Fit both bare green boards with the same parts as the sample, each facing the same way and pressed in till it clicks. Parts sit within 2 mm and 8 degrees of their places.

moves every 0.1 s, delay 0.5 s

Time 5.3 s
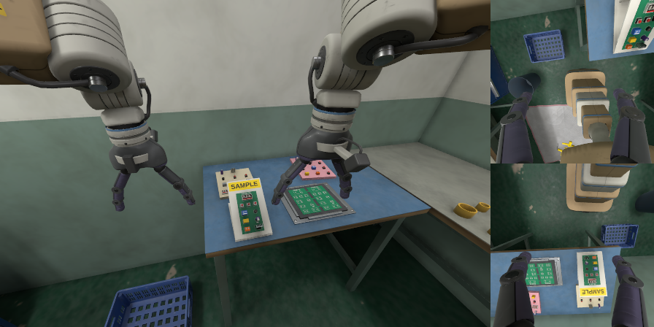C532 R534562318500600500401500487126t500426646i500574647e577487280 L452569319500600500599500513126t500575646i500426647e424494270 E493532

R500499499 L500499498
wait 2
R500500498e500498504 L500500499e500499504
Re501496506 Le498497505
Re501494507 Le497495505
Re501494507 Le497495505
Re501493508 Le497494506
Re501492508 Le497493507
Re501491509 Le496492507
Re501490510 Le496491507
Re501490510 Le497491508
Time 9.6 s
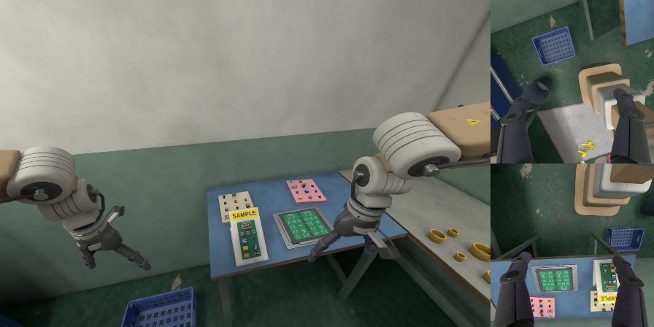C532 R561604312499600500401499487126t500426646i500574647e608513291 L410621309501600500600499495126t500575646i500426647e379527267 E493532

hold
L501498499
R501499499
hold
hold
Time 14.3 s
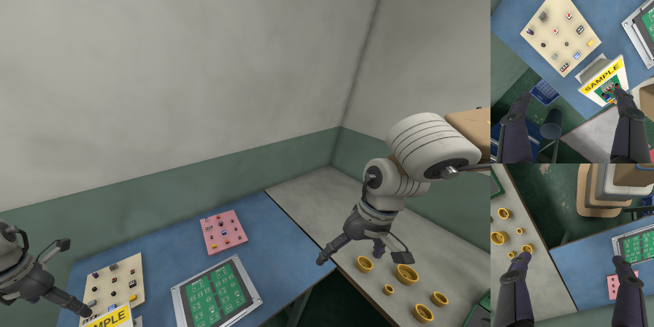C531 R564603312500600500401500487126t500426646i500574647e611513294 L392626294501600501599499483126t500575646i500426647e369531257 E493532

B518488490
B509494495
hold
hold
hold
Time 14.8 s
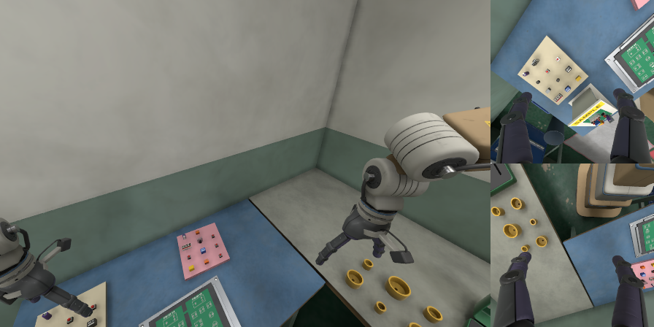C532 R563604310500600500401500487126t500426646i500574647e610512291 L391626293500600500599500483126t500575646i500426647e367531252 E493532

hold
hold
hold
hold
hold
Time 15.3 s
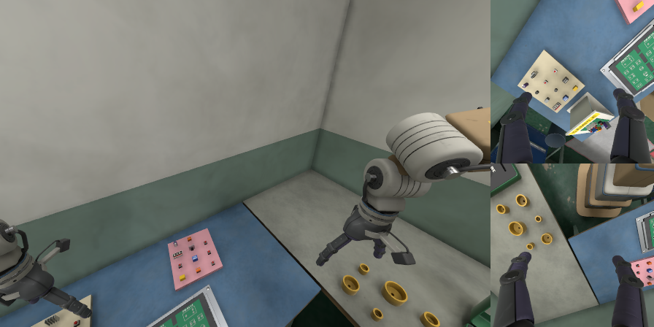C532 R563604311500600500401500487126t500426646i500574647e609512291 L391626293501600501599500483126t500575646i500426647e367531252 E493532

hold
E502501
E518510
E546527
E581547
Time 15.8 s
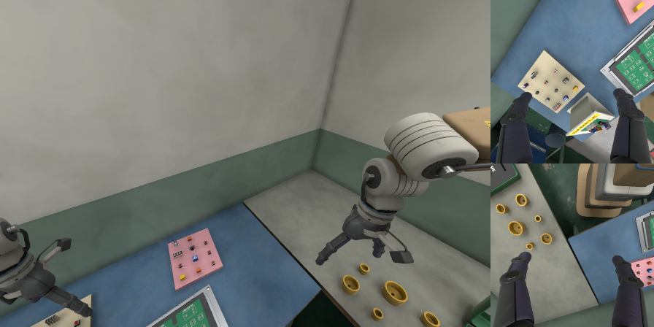C532 R563604311500600500401500487126t500426646i500574647e609512291 L391626293500600500599500483126t500575646i500426647e367531251 E493532

E610564
E627573
E626573
E609563
E576544
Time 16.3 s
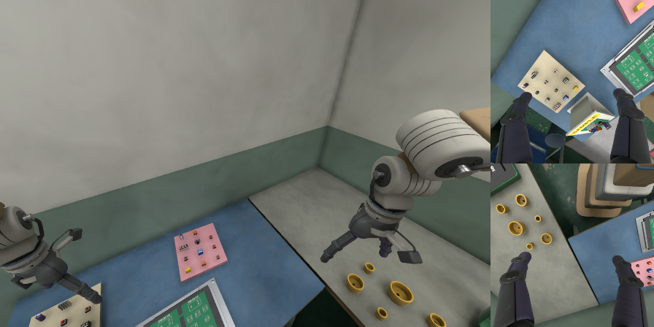C535 R571603304500600500400500498126t500426646i500574647e615511280 L398624305501600500596500473126t500575646i500426647e370530265 E499535

hold
hold
hold
hold
hold
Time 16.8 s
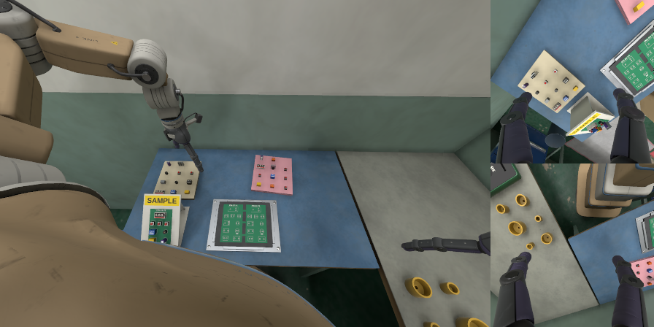C556 R603595253500600500417500556126t500426646i500574647e624504208 L462617354501600500563500422126t500575646i500426647e416523338 E534556

hold
hold
hold
hold
hold
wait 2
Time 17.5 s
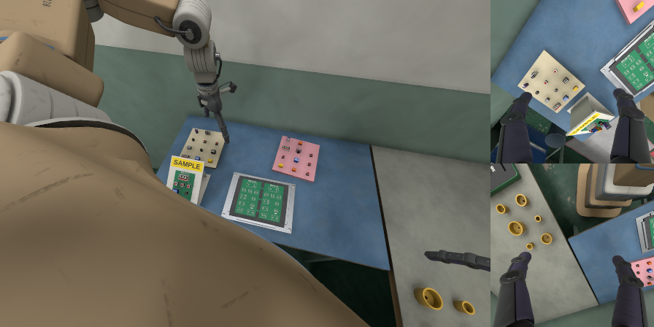C559 R604594244500600500423500564126t500426646i500574647e621503197 L474616358501600500555500416126t500575646i500426647e427522347 E540559

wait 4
L499500499500499500500t500488500i500512500
L499501500500498500500
L499503501500496500500t500489500i500511500e502509502
L498506502500494500500t500493499i500510499
L497508503500493500500t500494500i500511500
L497508503501492500500t500494500i500511500
L497508503501492500500t500494500i500512500
L497508503500492500500t500493500i500512496
L497509504500492500500t500493500i500512492
L498508504500492500500t500492500i500513485
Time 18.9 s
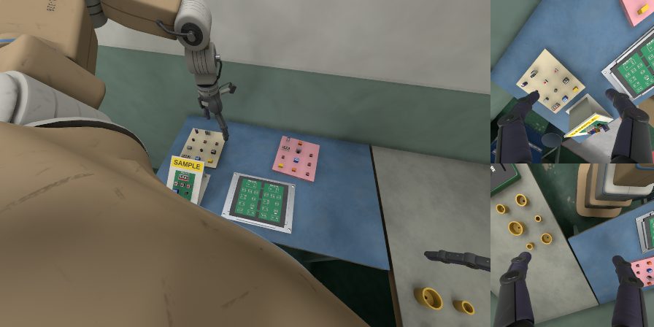C559 R604595244500600500423500564126t500426646i500574647e621503197 L474619359500600500561499420101t500560646i500442647e427525347 E540559

L497508503500492500500t500492497i500511487e499510501
L497508503501492500500t500492494i500510491e499511501
L497509503501492500500t500492491i500510497
L498508503500492500500t500489488i500513499
L497508503500492500500t500489489i500510500
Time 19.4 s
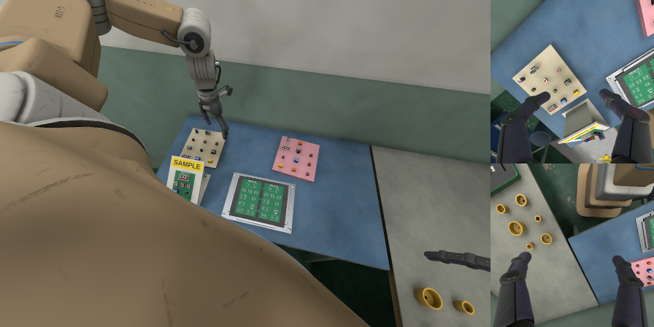C559 R604594244500600500423500564126t500426646i500574647e621503197 L472624362500600500572500430072t500550646i500461641e428528348 E540559

L497508503501492500500t500491493i500505500
L497508503501492500500t500494497i500503500
L498508503500492500500t500495499i500501500
L497508503500492500500t500495500
L498508504500492499500t500493500
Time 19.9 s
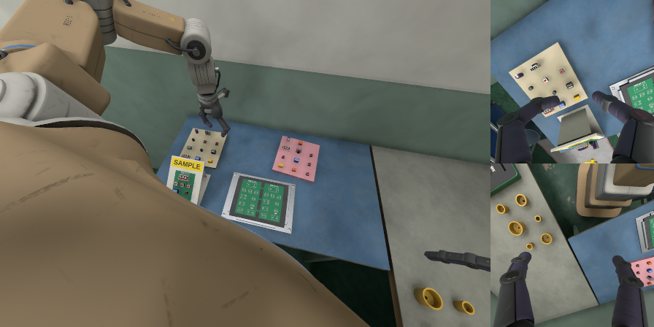C559 R604594244500600500423500564126t500426646i500574647e621503197 L471629364500600500582500442039t500534635i500478631e428532348 E540559

L498508504500493499500
L497508503501492500500t500495500
L497508503501492500500t500500499i500503499
L497508503500492500500t500497498i500508497
L498508503500492500500t500500499i500503499
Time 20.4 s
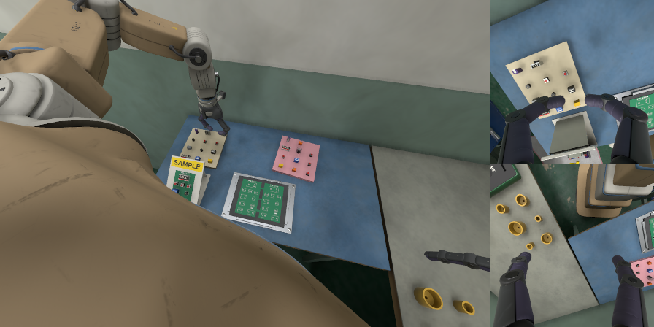C559 R604594244500600500423500564126t500426646i500574647e621503197 L470635366500600500589500455025t500524630i500482630e428535348 E540559

L498508503500492500500t500499501i500498501
L498507503501493500500
L498508503501494500500
L498513502500495500500
L498518500500497500500
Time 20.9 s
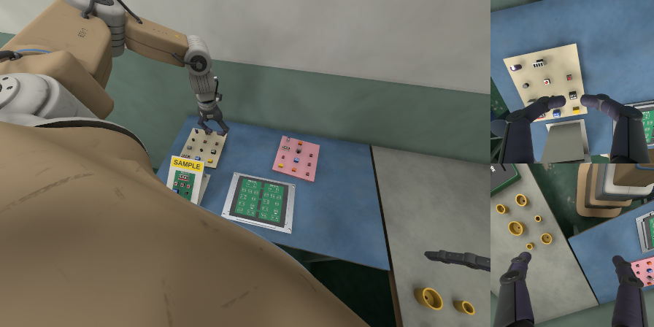C559 R604594244500600500423500564126t500426646i500574647e621503197 L468640369500600500595500469016t500519629i500486629e429538349 E540559

L499518499
L500513499
L500506499
hold
hold
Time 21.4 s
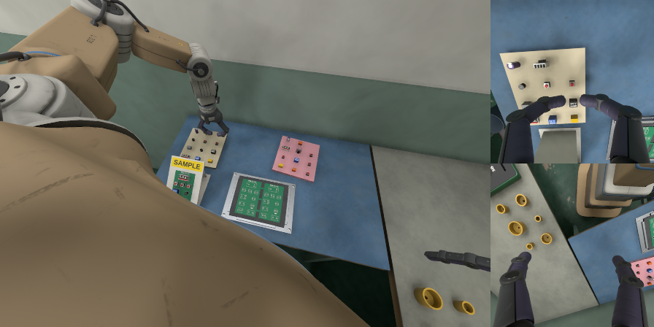C559 R604594244500600500423500564126t500426646i500574647e621503197 L467647371500600500598500480019t500519630i500483630e432542349 E540559

hold
hold
hold
L501498499
hold
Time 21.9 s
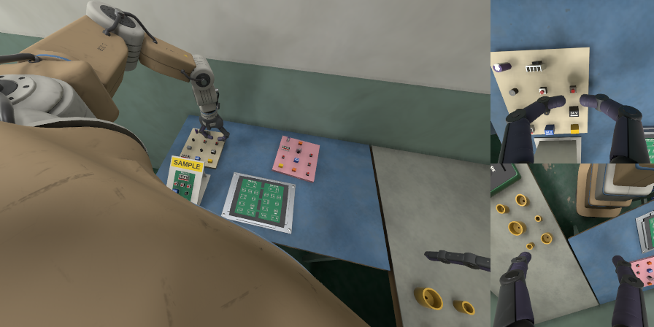C559 R604594244500600500423500564126t500426646i500574647e621503197 L467652371500600500598500480019t500519630i500483630e433544349 E540559

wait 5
L499506498500499500500
L499514497
L499516497
L500515499
L500511499
L499505499
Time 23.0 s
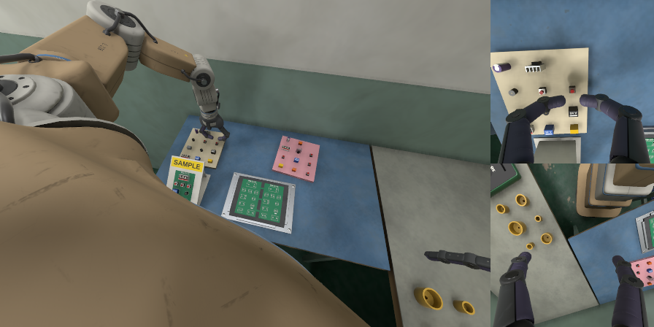C559 R604594244500600500423500564126t500426646i500574647e621503197 L467653371500600500598500481019t500519630i500483630e434545349 E540559

hold
L500499498
hold
hold
Lt500495500i500505500
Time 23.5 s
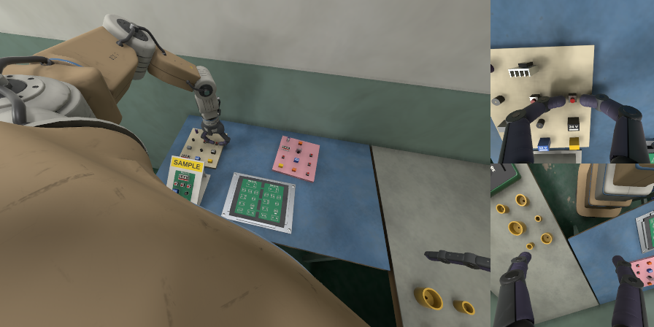C559 R604594244500600500423500564126t500426646i500574647e621503197 L467660370500600500598500481019t500519630i500483630e436550349 E540559

hold
Lt500495500i500505500
Lt500497500i500505500
Lt500502500i500501500
Lt500496496i500510494
Lt500489492i500519487
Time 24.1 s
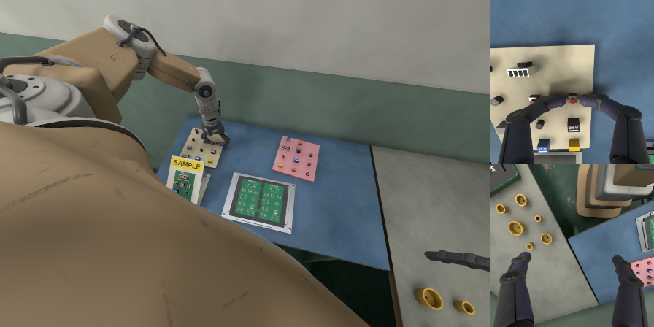C559 R604594244500600500423500564126t500426646i500574647e621503197 L467661370500600500598500481015t500516630i500485631e436550349 E540559

Lt500484489i500524482
Li500522484
Lt500484490i500524483
hold
hold
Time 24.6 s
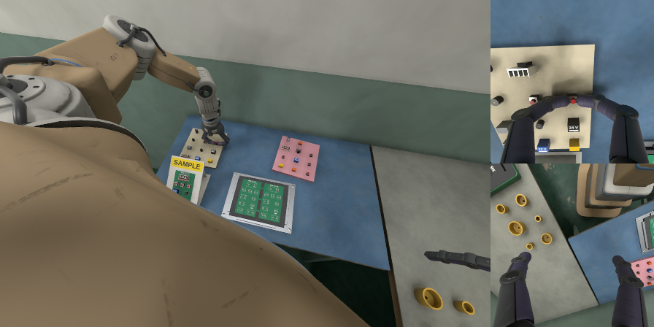C559 R604594244500600500423500564126t500426646i500574647e621503197 L467660370500600500598500481007t500513629i500490629e436550349 E540559

hold
L500488499
L500478499
L503475496
L508479491
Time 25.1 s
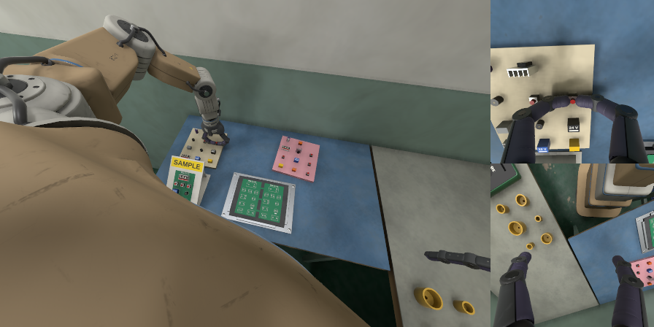C559 R604594244500600500423500564126t500426646i500574647e621503197 L467661370500600500598500481006t500513629i500489630e436550349 E540559

L519487480
L531495469
L541498460e531502504
L547498453
L549498451
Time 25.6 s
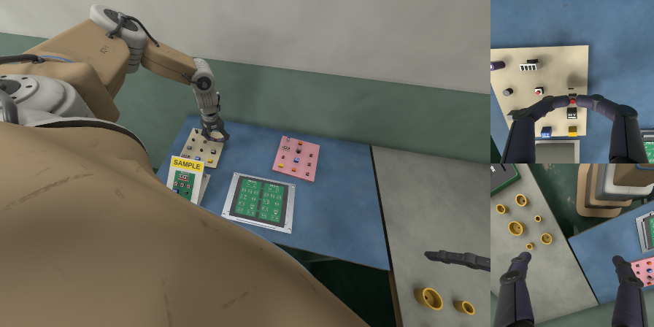C559 R604594244500600500423500564126t500426646i500574647e621503197 L469652369500600500598500481006t500513629i500489630e433545349 E540559

L549499450499501500500
L549499450
L549498451
L550498450
L548499451500501500500
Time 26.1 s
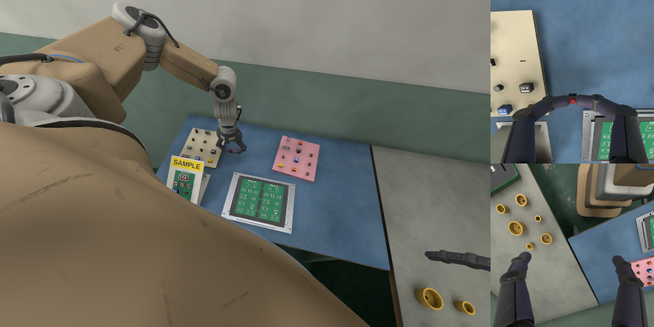C559 R604594244500600500423500564126t500426646i500574647e620503197 L491650348500600500598500481006t500513629i500489630e449546350 E540559

L545499454i500525481e554506472
L540500459
L529506471
L517513481
L507515491
